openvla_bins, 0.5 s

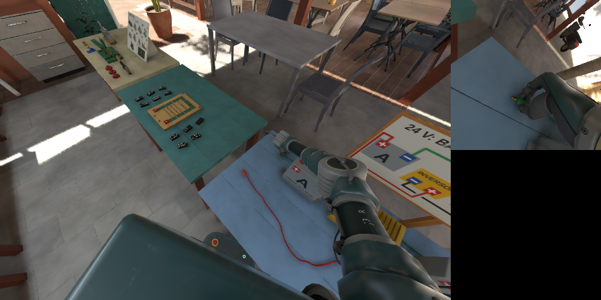R 340 16 878, 5 64 77, 75 -53 39, 10, tips 14 31 125, 24 55 126, 7 57 125, -9 41 58, -21 40 53. Base. Head 22 57. Camera 1522, 0 -55 -84

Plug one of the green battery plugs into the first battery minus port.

118 120 133 128 128 128 0 129 128 129 128 128 128 128 128 128 127 130 126 128 129 127 128 128 128 128 128
